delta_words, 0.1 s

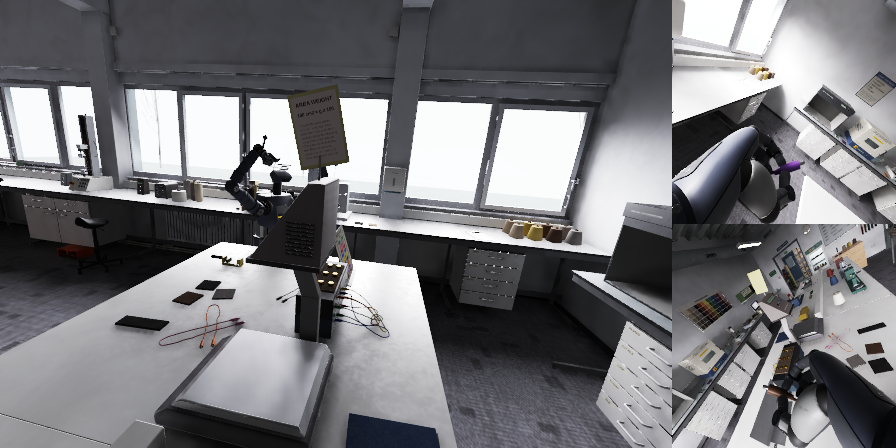R -369 89 1860, 92 38 -13, -18 10 -98, 2, tips 18 34 106, 19 57 108, 6 45 63, -10 43 56, -22 42 51. L 26 89 2430, 40 38 -83, -88 -10 -47, 1, tips 17 -35 106, 18 -57 108, 6 -45 62, -10 -43 56, -22 -42 51. Base. Camera 761, 2 25 97, 100 -7 0

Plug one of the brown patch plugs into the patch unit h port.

R right 0 close 2t501503499i501495498m500500500r500500500l500500500 L right 0 close 1t501492496i502508495m500500500r500500500l501501500 B496500564
